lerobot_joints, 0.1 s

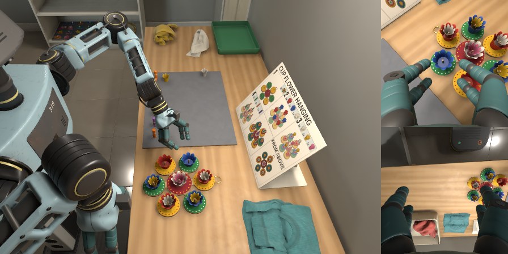R joints 156 66 -119 110 -55 112 134, 352 -300 363, 0 0 -100, 0 100 0, 112, tips 19 -66 131, 19 66 131, -19 66 131, -19 -66 131. L joints 103 57 -116 126 -117 39 -52, 482 97 110, 47 -44 -77, -68 -73 1, 45, tips 19 31 131, 19 -30 131, -19 -30 131, -19 30 131. Torso joints 650. Base. Camera 491 -485 881, 4 65 -76, 100 -2 3
{"right_j1.pos": 156.3, "right_j2.pos": 66.0, "right_j3.pos": -119.2, "right_j4.pos": 110.1, "right_j5.pos": -54.8, "right_j6.pos": 111.9, "right_j7.pos": 134.3, "right_grip.pos": 100, "right_thumb_x.pos": 18.6, "right_thumb_y.pos": -65.9, "right_thumb_z.pos": 131.1, "right_index_x.pos": 18.6, "right_index_y.pos": 65.7, "right_index_z.pos": 131.2, "right_middle_x.pos": -18.6, "right_middle_y.pos": 65.7, "right_middle_z.pos": 131.2, "right_ring_x.pos": -18.6, "right_ring_y.pos": -65.7, "right_ring_z.pos": 131.2, "left_j1.pos": 103.4, "left_j2.pos": 57.3, "left_j3.pos": -115.8, "left_j4.pos": 125.7, "left_j5.pos": -116.8, "left_j6.pos": 39.1, "left_j7.pos": -51.7, "left_grip.pos": 40, "left_thumb_x.pos": 18.6, "left_thumb_y.pos": 30.6, "left_thumb_z.pos": 131.0, "left_index_x.pos": 18.6, "left_index_y.pos": -30.1, "left_index_z.pos": 131.1, "left_middle_x.pos": -18.6, "left_middle_y.pos": -30.4, "left_middle_z.pos": 131.0, "left_ring_x.pos": -18.6, "left_ring_y.pos": 30.4, "left_ring_z.pos": 130.6, "t1.pos": 649.7, "forward.pos": 0.0, "left.pos": 0.0, "turn_left.pos": 0.0}

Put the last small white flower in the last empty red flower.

{"right_j1.pos": 156.5, "right_j2.pos": 65.6, "right_j3.pos": -119.0, "right_j4.pos": 109.6, "right_j5.pos": -54.5, "right_j6.pos": 112.3, "right_j7.pos": 134.2, "right_grip.pos": 100, "right_thumb_x.pos": 18.6, "right_thumb_y.pos": -65.8, "right_thumb_z.pos": 131.2, "right_index_x.pos": 18.6, "right_index_y.pos": 65.7, "right_index_z.pos": 131.2, "right_middle_x.pos": -18.6, "right_middle_y.pos": 65.7, "right_middle_z.pos": 131.2, "right_ring_x.pos": -18.6, "right_ring_y.pos": -65.7, "right_ring_z.pos": 131.2, "left_j1.pos": 107.1, "left_j2.pos": 64.4, "left_j3.pos": -118.7, "left_j4.pos": 122.0, "left_j5.pos": -113.1, "left_j6.pos": 39.1, "left_j7.pos": -55.5, "left_grip.pos": 40, "left_thumb_x.pos": 18.6, "left_thumb_y.pos": 30.8, "left_thumb_z.pos": 131.0, "left_index_x.pos": 18.6, "left_index_y.pos": -30.4, "left_index_z.pos": 131.1, "left_middle_x.pos": -18.6, "left_middle_y.pos": -31.0, "left_middle_z.pos": 130.9, "left_ring_x.pos": -18.6, "left_ring_y.pos": 30.8, "left_ring_z.pos": 130.6, "t1.pos": 646.2, "forward.pos": 0.0, "left.pos": 0.2, "turn_left.pos": 0.0}
